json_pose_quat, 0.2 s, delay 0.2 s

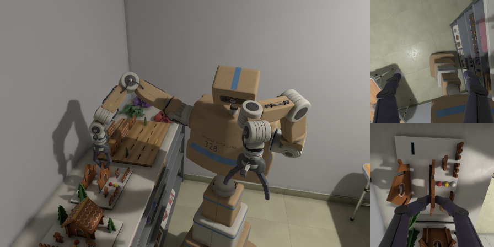R 323 -562 139, 3 2 -100, -29 96 1, 1, tips 0 -8 146, 0 9 146. L 398 187 401, 0 0 -100, 0 -100 0, 126, tips 0 75 146, 0 -74 147. Base. Camera 1151 321 1094, -77 -39 -51, -47 88 3
{"right": {"position": [0.323, -0.562, 0.139], "rotation": [0.017, -0.145, 0.989, 0.007], "gripper": 0.001, "thumb": [0.000, -0.008, 0.146], "index": [0.000, 0.009, 0.146]}, "left": {"position": [0.398, 0.187, 0.401], "rotation": [0.001, -1.000, 0.000, 0.001], "gripper": 0.126, "thumb": [0.000, 0.075, 0.146], "index": [0.000, -0.074, 0.147]}, "base": [0.000, 0.000, 0.000]}

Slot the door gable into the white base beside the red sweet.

{"right": {"position": [0.325, -0.570, 0.131], "rotation": [0.016, -0.149, 0.989, 0.012], "gripper": 0.000, "thumb": [0.000, 0.004, 0.140], "index": [0.000, -0.008, 0.138]}}
